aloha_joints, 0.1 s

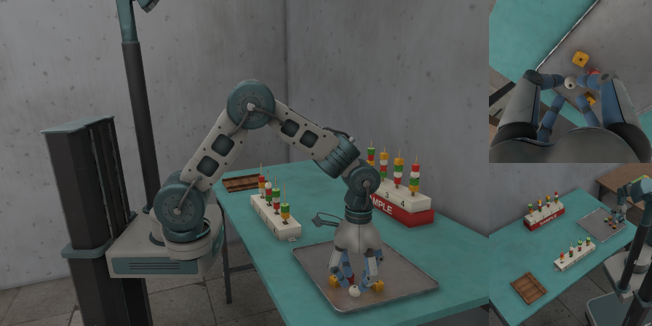R joints 62 -66 31 103 0 46 -18, 532 -122 55, 0 0 -100, 93 36 0, 39, tips 0 -29 157, 29 0 158, 0 29 157, -29 0 158. Torso joints 573. Base. Camera 354 -828 574, -10 95 -29, 99 9 -6
[1.085, -1.149, 0.542, 1.802, 0.003, 0.800, -0.312, 0.24, 0.000, -0.029, 0.157, 0.029, 0.000, 0.158, 0.000, 0.029, 0.157, -0.029, 0.000, 0.158, 0.573, 0.000, 0.000, 0.000]

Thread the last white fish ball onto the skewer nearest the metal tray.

[1.089, -1.152, 0.566, 1.817, -0.003, 0.754, -0.308, 0.20, 0.000, -0.027, 0.156, 0.026, 0.000, 0.157, 0.000, 0.027, 0.156, -0.026, 0.000, 0.157, 0.573, 0.000, 0.000, 0.000]
